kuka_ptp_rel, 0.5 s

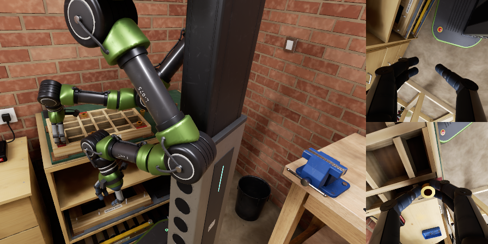R joints -54 30 69 -35 -93 -100, 466 214 932, -5 6 -100, -87 49 7, 14, tips 0 -16 144, 12 13 145, -12 17 146. L joints 9 -48 128 0 -108 0, 133 229 834, 20 3 -98, -97 -15 -21, 32, tips 0 25 145, 12 -24 146, -12 -24 146. Torso joints 703. Base. Camera -417 563 1513, 51 -70 -49, -78 -62 7

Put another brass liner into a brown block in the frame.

R: PTP_REL {A1 -0.12, A2 0.41, A3 3.57, A4 -1.43, A5 -3.20, A6 -2.46}
R: GRIP(25.3)
R: SET_thumb({thumb_x 0.0, thumb_y -35.7, thumb_z 15.2})
R: SET_index({index_x 0.0, index_y 29.6, index_z 11.0})
R: SET_middle({middle_x 0.0, middle_y 35.2, middle_z 14.6})
L: PTP_REL {A1 -0.06, A2 -0.10, A3 0.02, A4 0.03, A5 0.12, A6 0.06}
